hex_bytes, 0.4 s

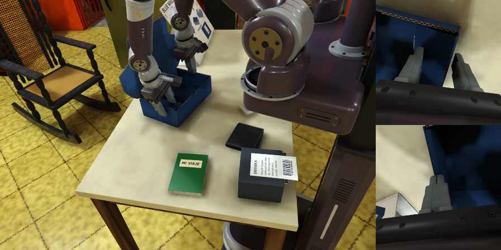R -41 545 953, 10 98 15, -54 18 -82, 0. L -134 565 753, 18 96 20, -51 26 -82, 51. Base. Camera 634, -7 66 75, 99 11 0

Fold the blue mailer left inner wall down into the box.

800800800800800800F2585984091463CA4379B801800800800
